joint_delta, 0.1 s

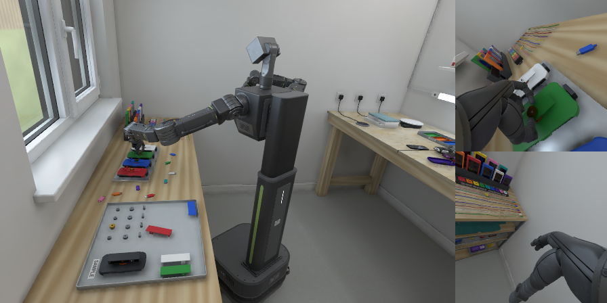R joints 102 72 -91 126 69 -75 56, 481 -266 1083, 0 -1 -100, 100 0 0, 81, tips 13 -11 103, 20 90 104, 5 89 105, -8 34 55, -18 33 50. L joints 31 67 -41 72 101 -49 -49, 518 464 843, 1 0 -100, -84 55 0, 11, tips 7 -23 91, 23 -55 92, 6 -38 60, -8 -34 55, -18 -33 49. Torso joints 737. Base. Camera -818 1040 1525, 66 -62 -42, -66 -75 8

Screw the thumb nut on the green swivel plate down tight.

R500500500500500500500499t500500500m500500500r500500499l500500499 L500500500500500500500503t510502500i491499500m500500500r500500500l500500500 B500500500
